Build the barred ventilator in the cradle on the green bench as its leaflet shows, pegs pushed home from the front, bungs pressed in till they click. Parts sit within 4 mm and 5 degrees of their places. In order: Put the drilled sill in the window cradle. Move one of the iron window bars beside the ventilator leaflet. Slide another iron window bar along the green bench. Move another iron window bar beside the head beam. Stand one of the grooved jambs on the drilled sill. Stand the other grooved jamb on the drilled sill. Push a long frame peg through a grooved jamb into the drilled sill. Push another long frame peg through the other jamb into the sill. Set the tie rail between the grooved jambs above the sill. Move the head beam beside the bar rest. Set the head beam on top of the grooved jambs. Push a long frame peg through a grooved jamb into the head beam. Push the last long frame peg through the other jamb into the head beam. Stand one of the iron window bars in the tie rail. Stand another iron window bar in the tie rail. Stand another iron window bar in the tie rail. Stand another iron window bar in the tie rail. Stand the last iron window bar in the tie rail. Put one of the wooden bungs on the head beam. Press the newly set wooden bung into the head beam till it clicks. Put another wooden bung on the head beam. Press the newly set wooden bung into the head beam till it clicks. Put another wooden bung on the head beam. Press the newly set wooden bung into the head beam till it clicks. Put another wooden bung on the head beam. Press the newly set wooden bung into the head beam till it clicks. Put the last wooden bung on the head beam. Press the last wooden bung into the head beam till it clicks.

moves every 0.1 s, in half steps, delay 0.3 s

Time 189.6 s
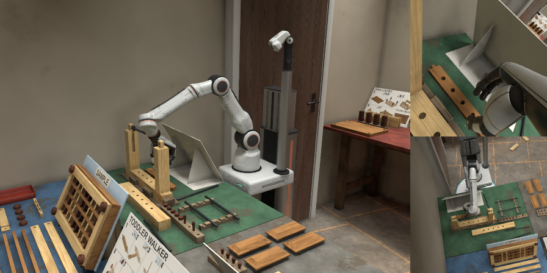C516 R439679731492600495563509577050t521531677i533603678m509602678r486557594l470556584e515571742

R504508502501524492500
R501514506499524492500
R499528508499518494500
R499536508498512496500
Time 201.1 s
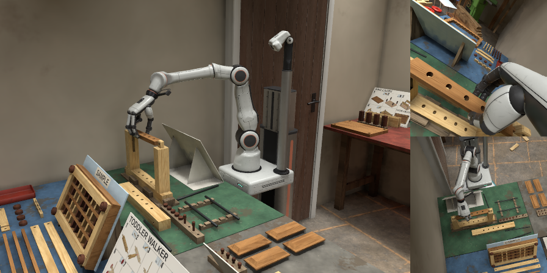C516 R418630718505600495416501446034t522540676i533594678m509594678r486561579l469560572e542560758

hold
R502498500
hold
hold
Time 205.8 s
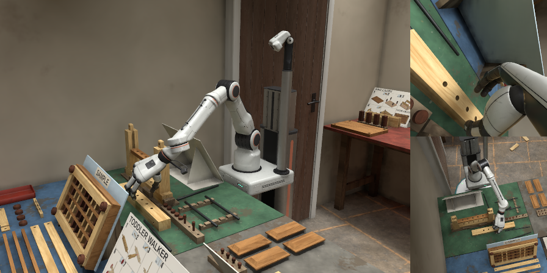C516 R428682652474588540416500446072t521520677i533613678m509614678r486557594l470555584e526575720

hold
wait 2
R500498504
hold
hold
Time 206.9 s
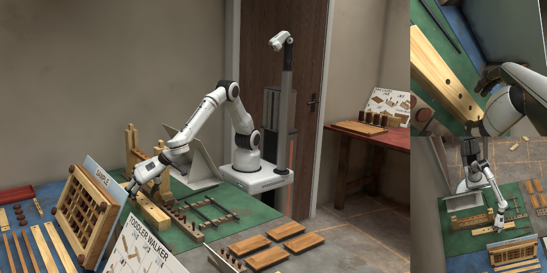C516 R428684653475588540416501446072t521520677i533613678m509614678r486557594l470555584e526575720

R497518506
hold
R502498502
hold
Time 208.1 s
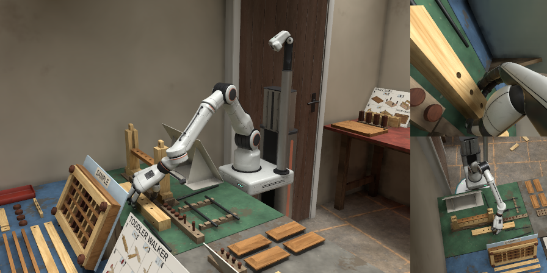C516 R426694655475588540416501446061t522525677i533607678m509607678r486557594l470555584e522578718

Rt499500500i500497500m500499500
Rt501515497i499489498m500492497r500501498l501500499
Rt502530493i498482496m499484495r500500496l501500496
Rt504541488i498477494m499479493r500500496
R502494502r500500496l501501496
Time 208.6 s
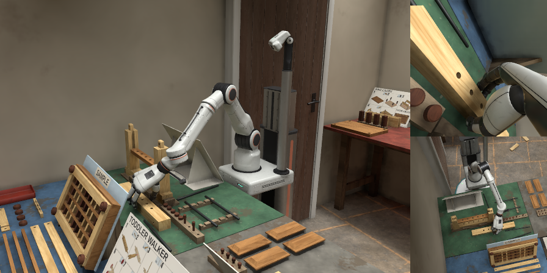C516 R426694655475588540416501446054t522529677i534603679m509604678r486557594l470555584e522578718

R500476502t504541487i498476494m499479493r500500496l501501496
R500450502r500500496
R500420496r500501496l500501497
R504400486498496502500r500501496l500501497
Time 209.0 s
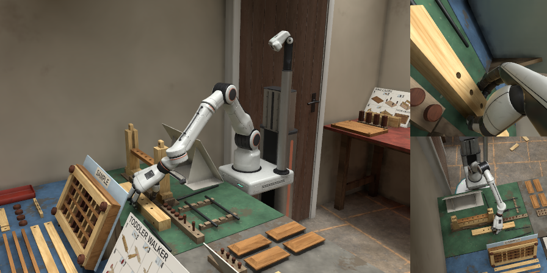C516 R426694655475588540416501446050t522531676i534602678m509602678r486557589l470556579e522578718

R511408463497484506500
R519426440495474511500t502541487r499501497l500501497
R528448433495468511500
R532460437495466511500r499502498l500501498
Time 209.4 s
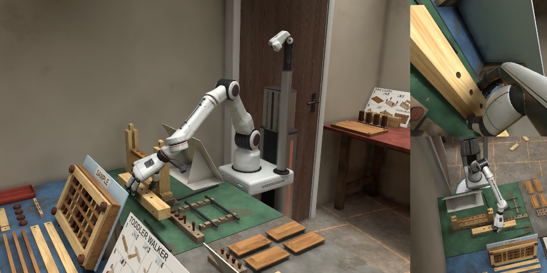C516 R426678653473588538417499443050t523531677i534602678m509601678r486558583l470557575e526574722

R537472446495464509500
R542476455495464507500
R546482469495464505500r500502499l500501500
R549486482498464504500
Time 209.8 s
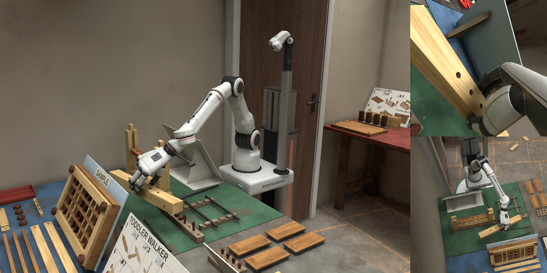C516 R431669638457586527434491425050t523531677i534601678m509601678r486559581l469559572e532570725

R553492494498464502500
R554494507498464502500
R558498519500464500500
R561502528500464500500
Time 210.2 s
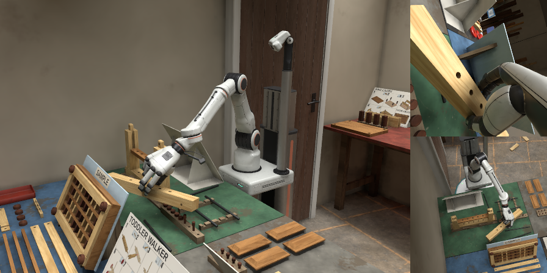C516 R441666630448585512458487410050t523531677i534601678m509601678r486561580l469560572e536567730

R565508532500464500500
R568512537502466500500
R570516537502466500500
R572520537502464498500
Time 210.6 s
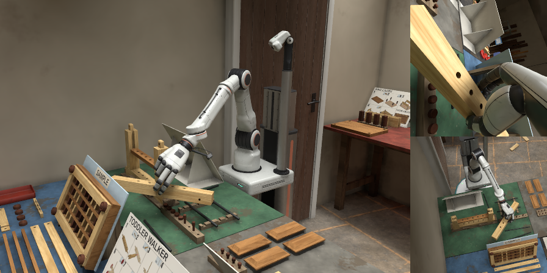C516 R453666633445584497484487402050t523531677i534601678m509601678r486561580l469560572e542563739

R574522535502464498500
R573518531502464498500
R571516527502464500500
R568514524504466500500
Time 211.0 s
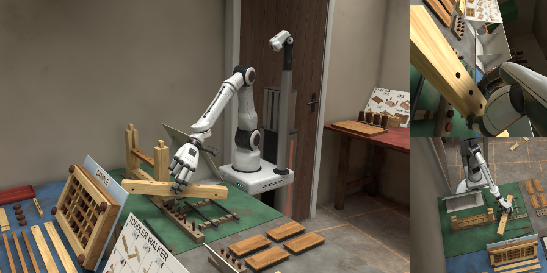C516 R469668639447583483512488401050t523531677i534601678m509601678r486561580l469560572e548560749

R540506515504480498500
R515500508
hold
hold
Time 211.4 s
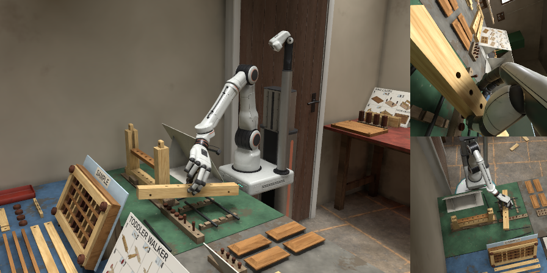C516 R484671643451582471537490408050t523531677i534601678m509601678r486561580l469560572e553559755

Rt501542487
hold
R515498506500492500500
R543500513500476502500
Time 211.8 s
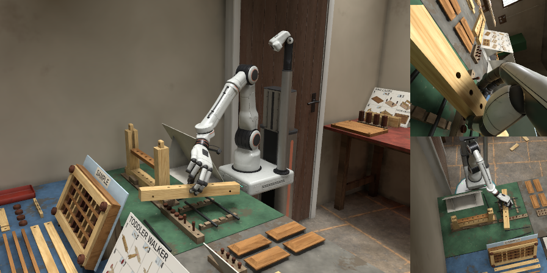C516 R484672644452583472537490408050t523531677i534601678m509601678r486561580l469560572e553559755

R562502520502466502500
R568502520504464502500
R568500522504464502500
R566500524504464500500
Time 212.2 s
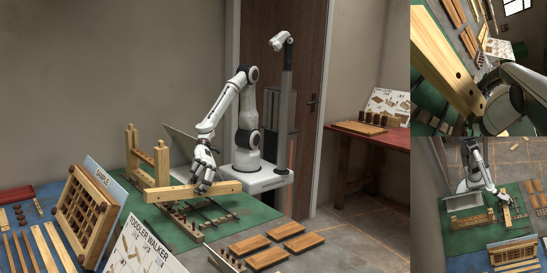C516 R490672645455583466548490413050t522531677i534601678m509601678r486561580l469560572e554559756

R565498526506462501500
R563496528508464501500
R561496532508464501500
R558496533508464501500
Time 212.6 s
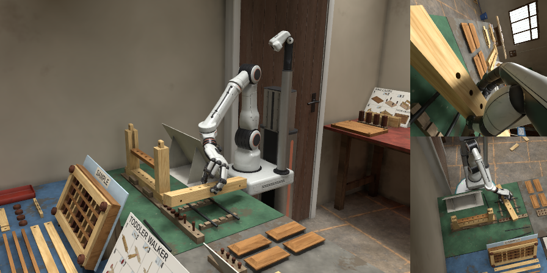C516 R505673649464583457570494429050t522531677i534601678m509601678r486561580l469560572e557559760

R556498535510464501500
R552498537512464501500
R548498536510464503500
R544498536510464503500
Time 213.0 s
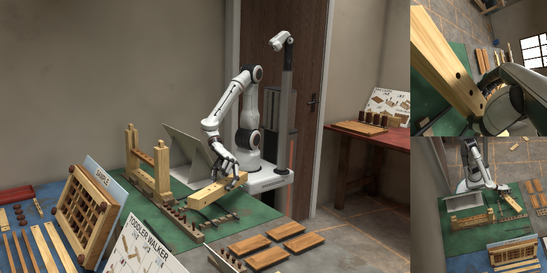C516 R519673655474585454587499450049t522531677i534601678m509601678r486561580l469560572e560559763

R540500533510464501500
R537502529510466501500
R535504524508466501500
R534506518506464499500
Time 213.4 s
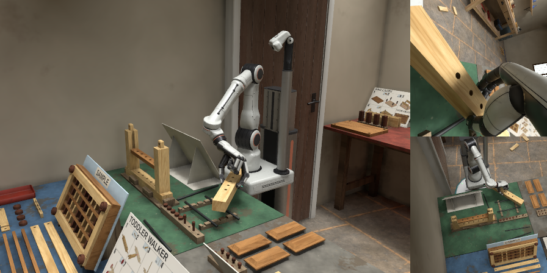C516 R530674663484587454597505476050t522531677i534601678m509601678r486561580l469560572e561559765

R531506514506462499500
R531508510504462497500i497477494m500480494
R531512508502464496500
R530516506501464494500
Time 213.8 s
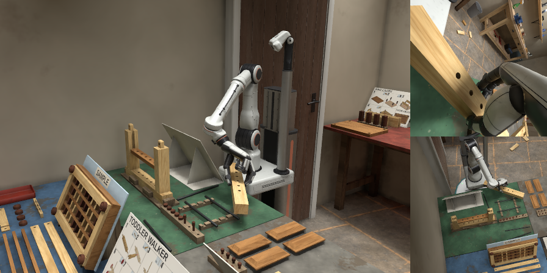C516 R538675667496590456600506503050t522531677i534601678m509601678r486561580l469560572e559559762

R530520504499464494500
R530528502497464492500
R526536499497470492500
R520544500499480494500
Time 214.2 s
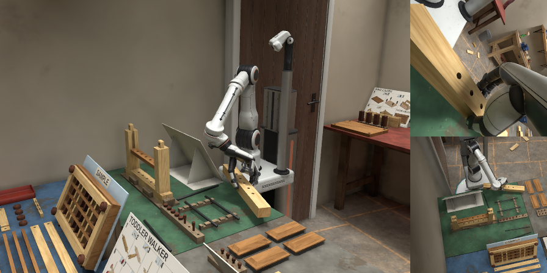C516 R545679669511590458595503531050t521531677i534601678m510602678r486561580l469560572e554559755

R512534503498488496500
R503512504
R500496502
hold
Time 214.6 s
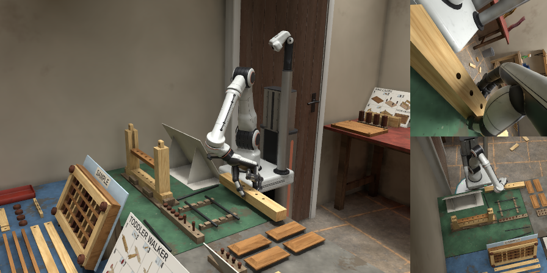C516 R551688669523589460587499549050t521531677i534601678m510602678r486561580l469560572e548561743

hold
hold
hold
R498500504
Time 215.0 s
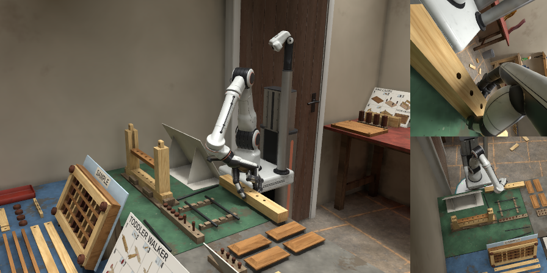C516 R552689668524588460587499550050t521531677i534601678m510602678r486561580l469560572e547562741

R498504504t504541487
R500504504498502500500
R500504504
R499504506
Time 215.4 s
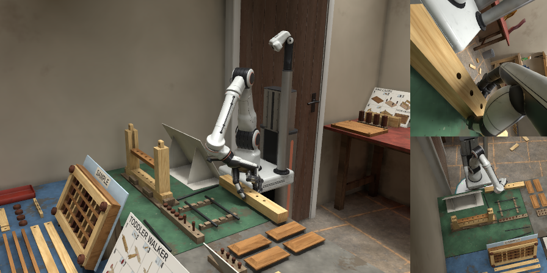C516 R552690669524588460587499550050t521531677i534601678m510602678r486561580l469560572e547562741

R499506506
R500504504
R500504502
R500504502
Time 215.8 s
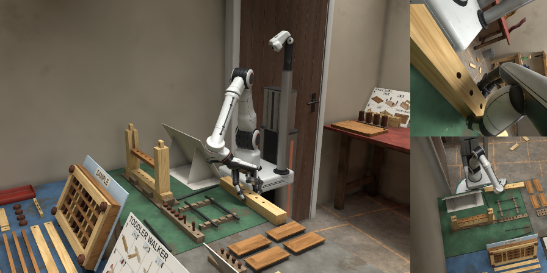C516 R552692669524588459587499549050t522531677i534601678m510601678r486561580l469560572e546562740

R498504504
R500494502
R500494502
hold
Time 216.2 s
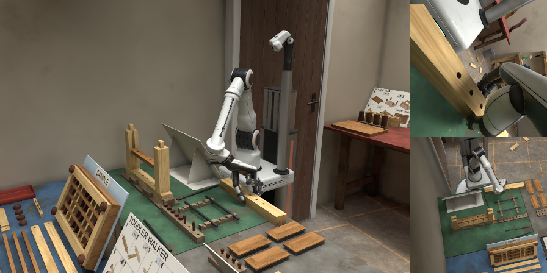C516 R552694669524588459587499549050t522531677i534601678m510602678r486561580l469560572e545562739

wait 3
R498494504t502534491i498481496m499484495
R498496502t501513498i499493499m500494499
R500496502t500499500i500501500m500501500
Rt500499500
Rt500499500i500502500m500501500
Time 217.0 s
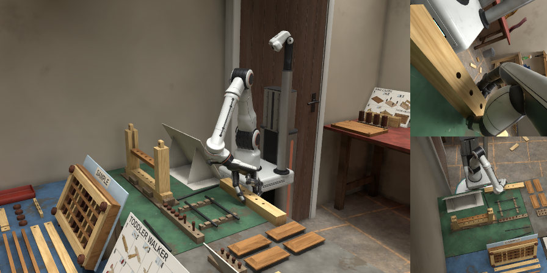C516 R551694669524588459587499549050t522531677i534602679m510602678r486561580l469560572e545562739

R500492502t500499500i500502500m500502500
R500464502t500496500i500505500m500505500r500499501l500499501
R500436502500502500500t499490499i500509499m499509499r500499502l501497504
R506436497498512498500t499492499m499508499r500497509l502496506
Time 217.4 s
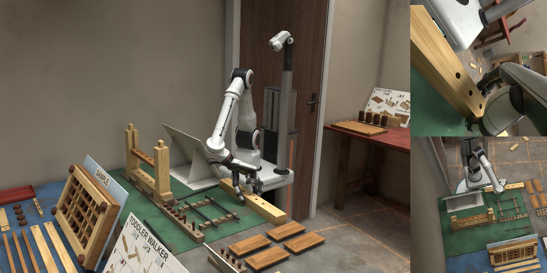C516 R552693669524588459587499549055t523528677i534604679m510604679r486561580l469560572e546562739

R513454490498524496500t499496500r500498506l501499506
R514470484501532494500m500501500l500499504
R515480480501534492500t500501500r500500503l500500502
R513486477499534492500t500501500l501500502
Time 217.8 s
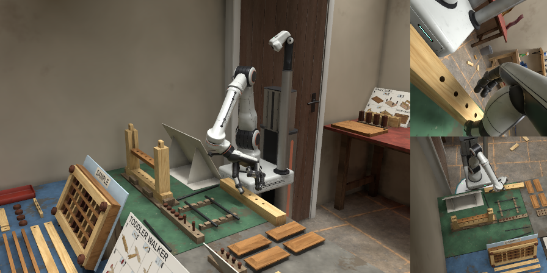C516 R552682668521588457590499543073t522519676i534613678m509613678r486558586l470556577e550560747

R511488477499534494500r500500503l501500502
R509490477499536494500r500500503l500500502
R507490475499536494500r500500503l500500503
R506492470499536494500
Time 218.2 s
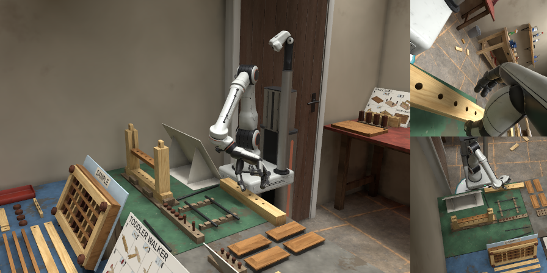C516 R555678662513587453598495518073t521520676i534613678m509613678r486558590l470556581e554559754

R504492468499536492500r500499502
R502494466501534492500
R500496464501534494500
R500498464500536496500
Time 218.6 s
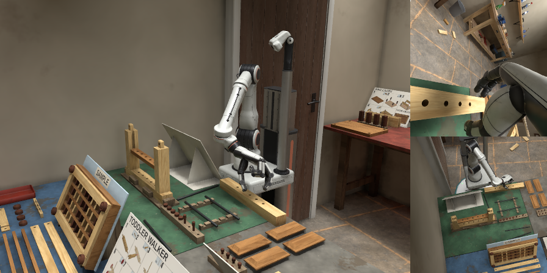C516 R556676656504587451599491491072t521520677i534613678m509613678r486558593l469556584e557559759

R500500464500536496500l501499500
R500500466500536496500
R500500466502536496500
R500500470502534496500
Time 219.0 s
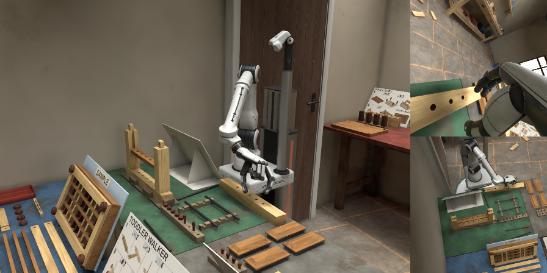C516 R556676648494588454592487464072t521520677i534613678m509613678r486557594l469556584e558559761

R499502472502534496500
R499502478502536498500
R500500482500532498500
R499498492500520498500
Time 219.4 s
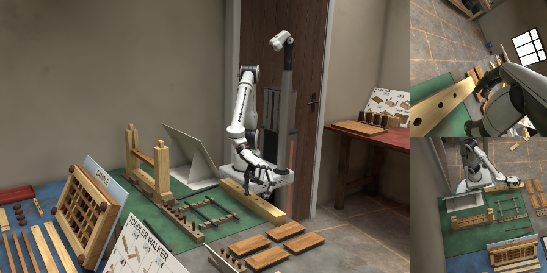C516 R555677640485590460579487440072t521520677i534613678m509613678r486557594l470555584e558559762

R498498500
hold
hold
R498498496500516500500
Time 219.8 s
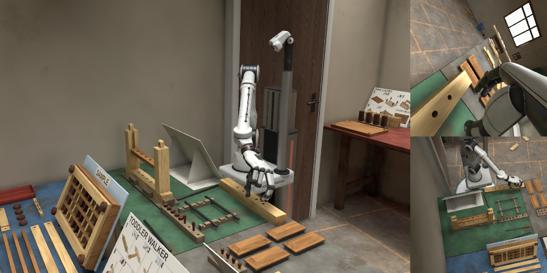C516 R555677637479591466566487426072t521520677i534613678m509613678r486557594l470555584e557559762

R499500490502530498500
R501498492502536496500
R500496496502536498500
R500494502500536498500
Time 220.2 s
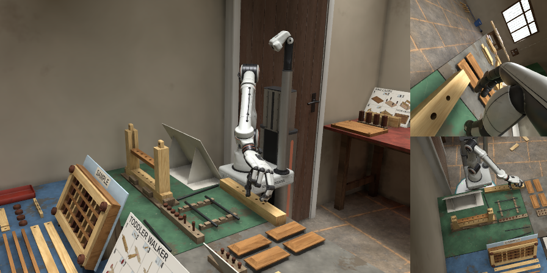C516 R555677636476592467560487421072t521520677i534613678m509613678r486557594l470555584e558559763

R499492506500536498500
R499490510500534498500
R501490512500536498500
R500490516498536498500
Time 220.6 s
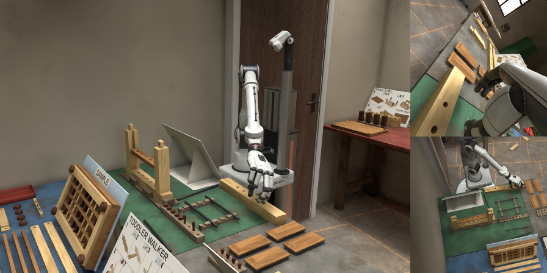C516 R554677636470593478532488406072t521520677i534613678m509613678r486557594l470555584e557559764

R500490520498534498500
R499492524500534498500
R501492526500536498500
R501494528500536498500
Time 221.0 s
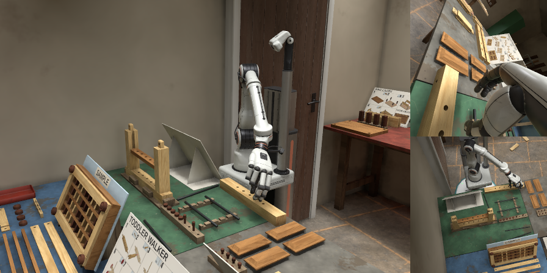C516 R554676639467593485508487401072t521520677i534613678m509613678r486557594l470555584e556559765

R498494532500536498500
R496496532502534496500
R496498534503534494500
R496502534502536496500
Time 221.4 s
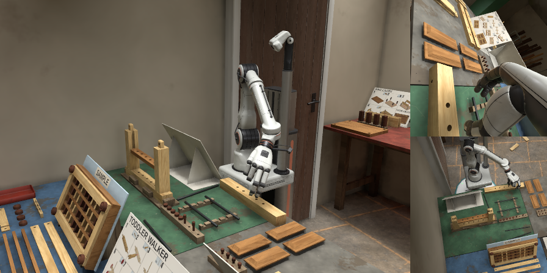C516 R554674646466594493481486403072t521520677i534613678m509613678r486557594l470555584e555559767

R496506532504536497500
R495510528505534495500
R493512527505534493500
R495512528507536493500
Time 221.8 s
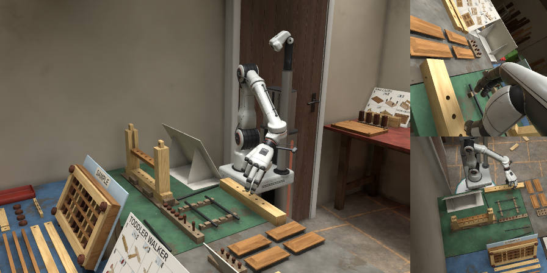C516 R553674653469595502455488412072t521520677i534613678m509613678r486557594l470555584e555559766

R495514526507534495500
R495516524507534495500
R495520524507536495500
R496524520505534495500
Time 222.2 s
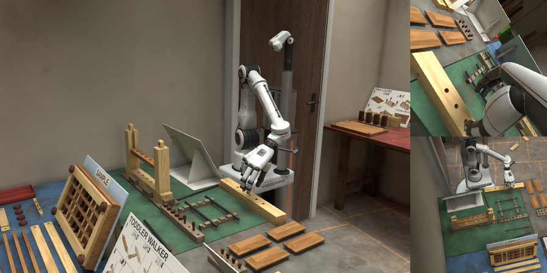C516 R553677660476596513433493427072t521520677i534613678m509613678r486557594l470555584e557559761

R496526518505530495500
R497516512504518497500
R497504506
hold
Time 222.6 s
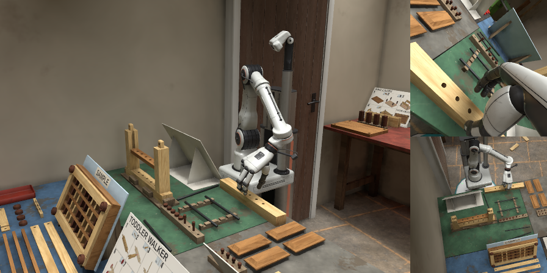C516 R552682665485597521416498446072t521520677i534613678m509613678r486557594l470555584e559559754

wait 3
R498500500
hold
R498500500
hold
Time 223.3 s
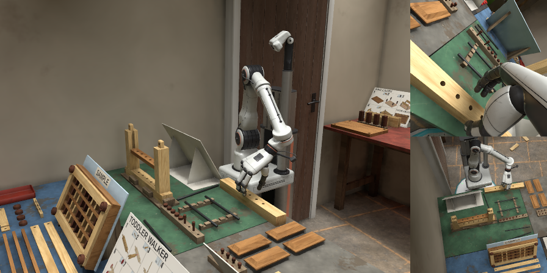C516 R552683666487596523413500451072t521520677i534613678m509613678r486557594l470555584e560560752

hold
R498526504
R495550507500502500500
R493552509
R495538507498502500500
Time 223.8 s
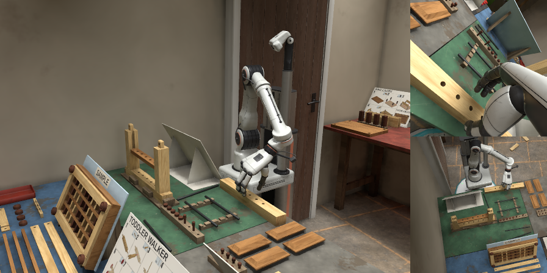C516 R552683666487596523413500451072t521520677i534613678m509613678r486557594l470555584e560560751

R498518504
R500504502
hold
hold
